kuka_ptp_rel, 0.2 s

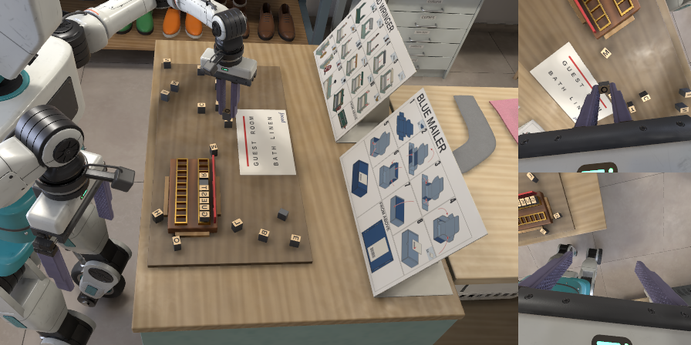R joints 142 50 -102 112 -49 103 -116, 328 -212 1177, 0 0 -100, 0 -100 0, 128. L joints 93 73 -80 113 94 -100 -54, 404 357 1001, 4 1 -100, -100 8 -4, 21. Torso joints 362. Base. Camera 639 -565 1893, -9 64 -76, 96 25 10

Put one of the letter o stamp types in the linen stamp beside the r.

R: PTP_REL {A1 0.00, A2 0.09, A3 -0.01, A4 0.13, A5 -0.03, A6 -0.05, A7 0.02}
L: PTP_REL {A1 -0.37, A2 -6.17, A3 0.75, A4 4.01, A5 0.48, A6 -0.01, A7 17.42}
L: GRIP(17.2)
